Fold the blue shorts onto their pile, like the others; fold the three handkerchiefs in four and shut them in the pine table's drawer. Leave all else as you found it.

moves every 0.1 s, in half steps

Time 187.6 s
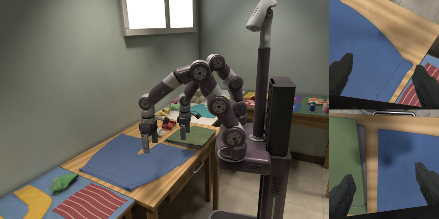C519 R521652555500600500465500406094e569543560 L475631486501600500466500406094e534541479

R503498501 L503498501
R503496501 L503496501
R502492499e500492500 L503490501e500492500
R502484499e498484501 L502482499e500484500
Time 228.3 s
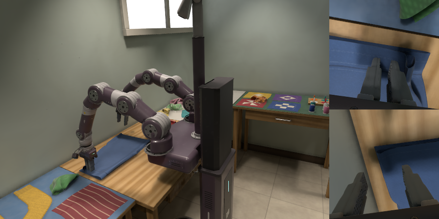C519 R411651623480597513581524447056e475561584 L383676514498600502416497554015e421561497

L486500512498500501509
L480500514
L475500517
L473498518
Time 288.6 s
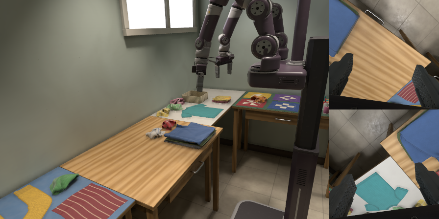C519 R593573610503599513413509451093e624455591 L541574530490599494486492401094e576456518

R493508463489468501500 L518506504503528492500
R493508463491466500500 L516508505503530492500
R494510465491468500500 L515508504504530494500
R494510465491468500500 L515506504504530494500
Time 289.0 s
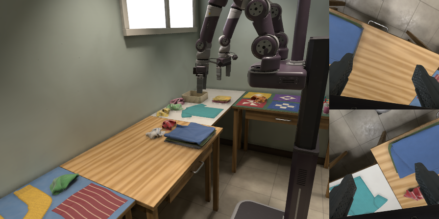C519 R591575603501600506428505430093e622456590 L544576531495600498464496407094e574456518

R496508466492470502500 L517506503503528492500
R496508470492476502500 L515504504503522492500
R498506479493482499500 L511502504502516495500
R499502485496488500500 L507502501501512497500
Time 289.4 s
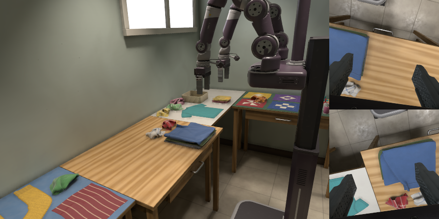C519 R589577596500600501443501418093e619457588 L547577532500600500448500415094e573457519

R501500493498494501500
L504498500
hold
hold
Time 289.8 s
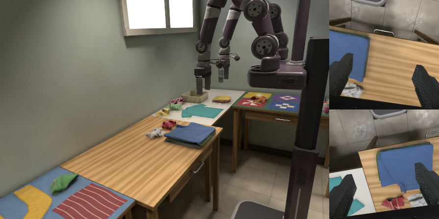C519 R589577596500600500445500416093e619457588 L547578532500600500446500416094e573457519

hold
hold
hold
R503500501 L503498501
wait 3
B500498500
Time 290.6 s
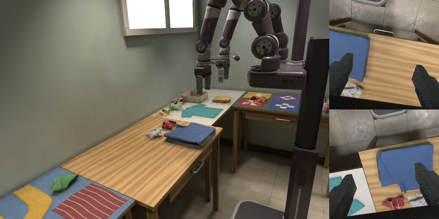C519 R589578596500600500445500416093e619458588 L547577532500600500446500416094e573457519

B501493500
B503487500
B505479500
B507472500
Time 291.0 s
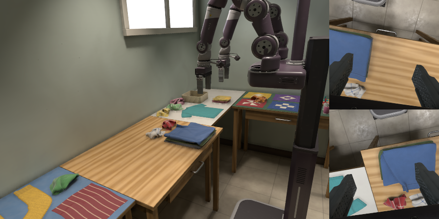C519 R591577600500600501445501416093e621458594 L549578536500600500446501416094e575457524

B508465501
B509459501
B510453500
B511448500
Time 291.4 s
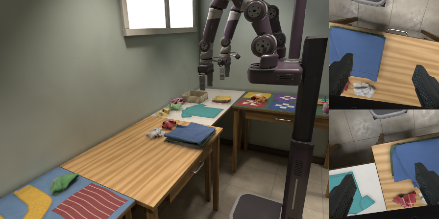C519 R596578615500600500445500416093e627458610 L554578551500600500446500416094e581457541

B513443501
R504498503 B514439501
B514436501
B514434500
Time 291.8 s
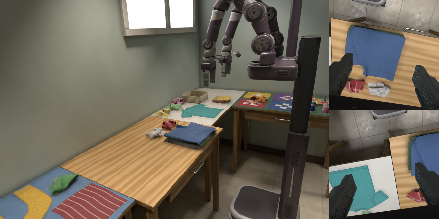C519 R606578643500600500445500416093e636457636 L565578579500600500446500416094e590457566

B515432500
B516430501
B516430501
B515431501
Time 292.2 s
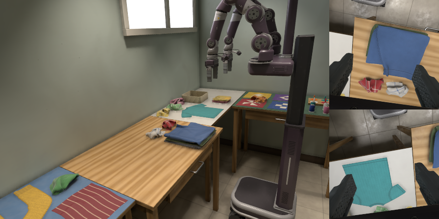C519 R616577672500600500446500416093e647457665 L575578608500600500446500416094e601457595

B515432501
B515434501
B514437500
B513441500
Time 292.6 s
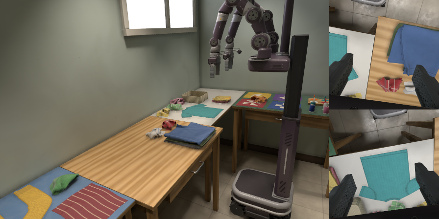C519 R626578701500600500446500416093e657457693 L585577636500600500447500415094e611457623

B512445501
B511450501
B510456500
B508462500
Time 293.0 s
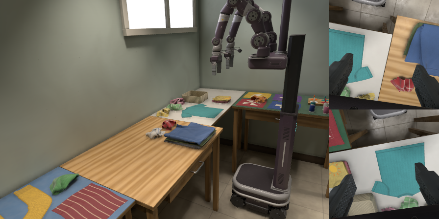C519 R634578722500600500446500416093e664457714 L593577658500600500447500415094e619457644

B507468501
B506474501
B504481500
B502489500
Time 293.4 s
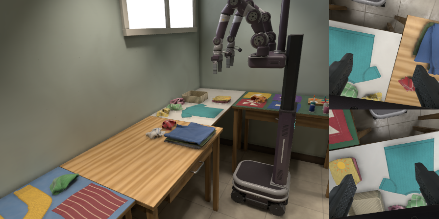C519 R638578733500600500446500416093e668457725 L597577669500600500447500415094e623457655

B502496500
B506500500
B514500499
B524499499
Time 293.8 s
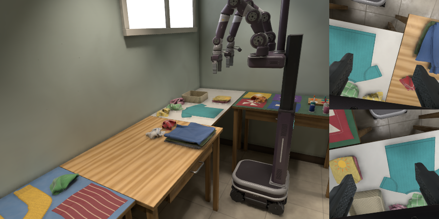C519 R637577734500600501446500416093e666457728 L596577670500600500447500415094e621457658

B534499499
B542499499
B549498499
L497500504500502500500 B554498499
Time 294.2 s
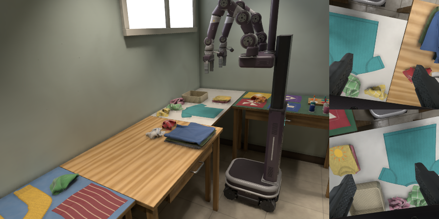C519 R624577744500600500446500416093e652458738 L583577679500600500447500416094e606457668

L500500500 B557499499
B559499499
B560498498
B560498498
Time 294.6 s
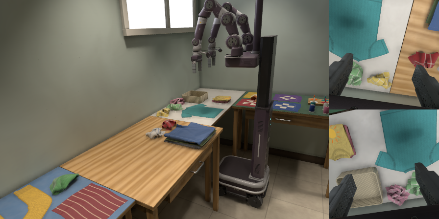C519 R600577760500600500445500416093e631457752 L559578696500600500445500416094e585457683

B557498499
B552498499
B546498499
B538499499
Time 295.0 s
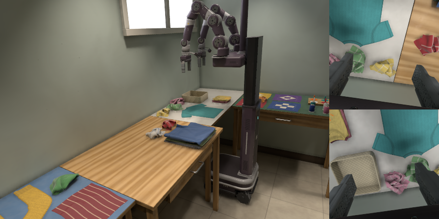C519 R583578773500600500445500416093e612457765 L541578709500600500445500416094e566457696

B530499499
B521499499
B511499500
hold
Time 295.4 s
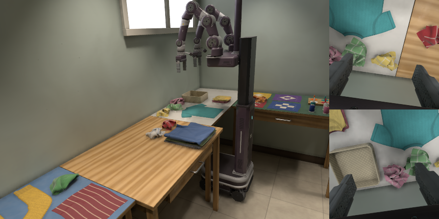C519 R574578779500600500445500417093e605457771 L532578715500600500445500417094e558456702

hold
hold
hold
hold
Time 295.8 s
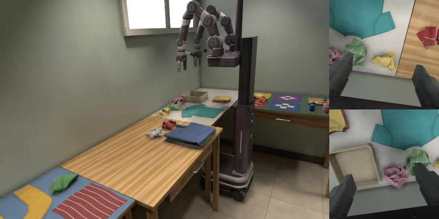C519 R575577779500600500445500417093e604457771 L533577715500600500445500416094e558457702

hold
R502506499e500508500 L502506499e500508500
R504518498e500520500 L505518497e500520500
R505532497e500534500 L505530497e500534500
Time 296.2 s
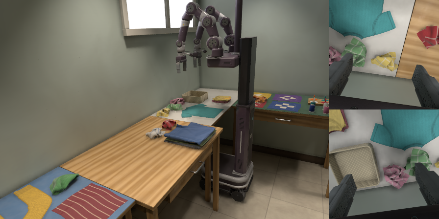C519 R574580779500600500445500417093e604460771 L532580715500600500445500417094e557459702

R504542500e496542502 L504542500e496544502
R503550501e492548502 L503550501e493548504
R500548500e494546501 L500548500e495546503
R502542499e500542500 L500542500e500542500
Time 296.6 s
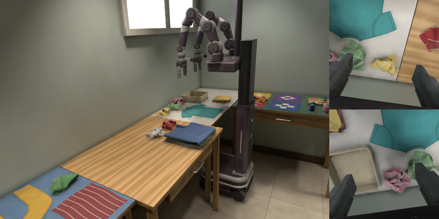C519 R574590779500600500445500417093e603469772 L532590715500600500445500416094e556469703

R504540498e502542499 L502540499e500542500
R504538498e502542499 L505538497e502542499
R502540499e500542500 L504540498e500542500
R503540501e500542500 L503540501e500542500
